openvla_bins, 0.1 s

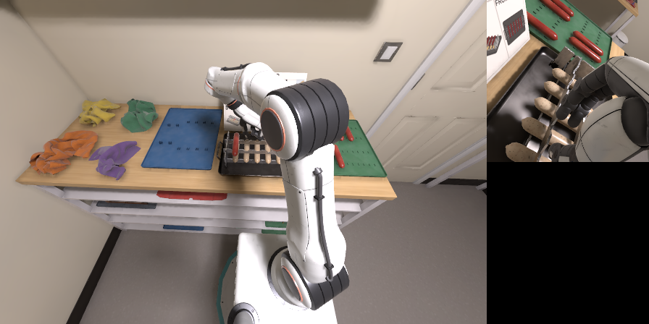R 50 -124 787, -1 60 80, 100 5 -2, 35, tips 21 38 177, 34 94 178, 9 95 179, -14 58 90, -31 57 80. Base. Head 3 53. Camera 1535, 0 -60 -80

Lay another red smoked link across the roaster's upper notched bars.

146 124 130 128 127 128 66 128 128 128 128 128 128 128 128 128 128 128 128 128 128 128 128 128 128 128 128
